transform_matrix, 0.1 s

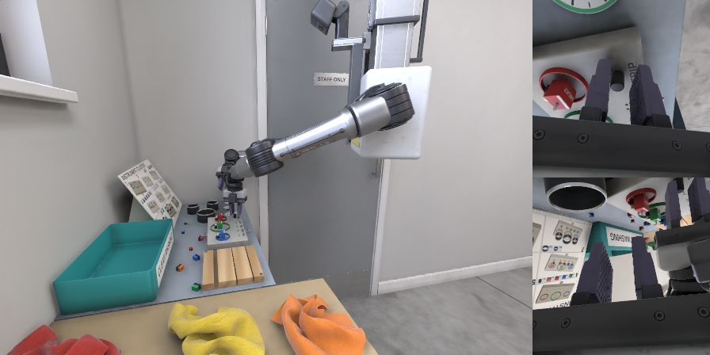R 668 -85 991, 0 71 -71, -100 0 0, 23. L 578 5 904, 1 1 -100, -100 -5 -1, 22. Base. Camera 219 973 1292, 21 -95 -22, -98 -22 -1
right matrix: -0.005 -1.000 -0.002 0.668 -0.707 0.002 0.707 -0.085 -0.707 0.005 -0.707 0.991; gripper: 0.023
left matrix: 0.047 -0.999 0.013 0.578 -0.999 -0.047 0.010 0.005 -0.010 -0.013 -1.000 0.904; gripper: 0.022
base: 0.000 0.000 0.000

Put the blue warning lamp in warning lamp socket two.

right matrix: -0.006 -1.000 -0.001 0.668 -0.707 0.004 0.707 -0.085 -0.707 0.005 -0.707 0.991
left matrix: 0.108 -0.994 0.012 0.579 -0.994 -0.108 0.011 0.012 -0.010 -0.013 -1.000 0.926
